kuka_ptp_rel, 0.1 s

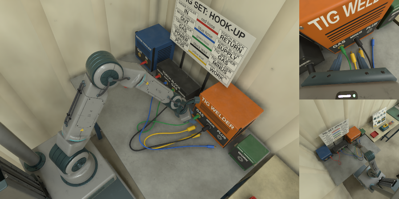R joints -9 30 -25 113 -14 4 -143, 626 -165 971, 51 -32 -80, -53 -85 0, 46. Torso joints 529. Base. Camera 80 -389 1852, 41 41 -81, 75 -66 5

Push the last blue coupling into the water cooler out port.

PTP_REL {A1 3.73, A2 0.68, A3 1.48, A4 -1.06, A5 -0.09, A6 0.48, A7 -0.08}
